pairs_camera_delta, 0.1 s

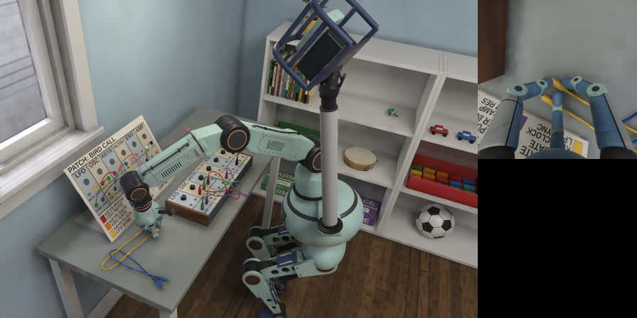R -301 251 1384, 9 66 74, -58 64 -50, 18, tips 0 -17 147, 15 9 146, -15 8 147. Base. Camera 1787, 7 -81 -58

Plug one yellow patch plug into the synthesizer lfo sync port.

position x=+0 y=+3 z=+2 rotation rx=-0.1 ry=+0.0 rz=+0.1 thumb thumb_x=+0 thumb_y=+0 thumb_z=+0 index index_x=+0 index_y=+0 index_z=+0 middle middle_x=-1 middle_y=+1 middle_z=+0
